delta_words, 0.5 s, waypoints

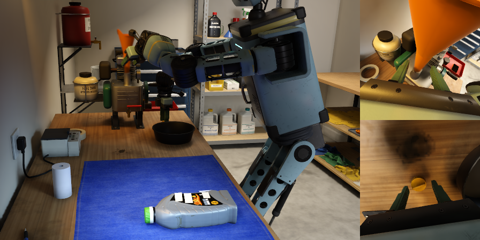R -64 537 1793, 0 100 -1, 34 -1 -94, 58. L -229 250 1748, -51 57 64, 77 -2 64, 55. Base. Camera 1353, 1 29 96, 100 -2 0

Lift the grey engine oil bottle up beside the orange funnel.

R right 14 up 77 near 116 tipnear 23 ccw 2 tipleft 3 L right 43 down 14 near 108 tipnear 1 ccw 4 tipright 5 B500500500
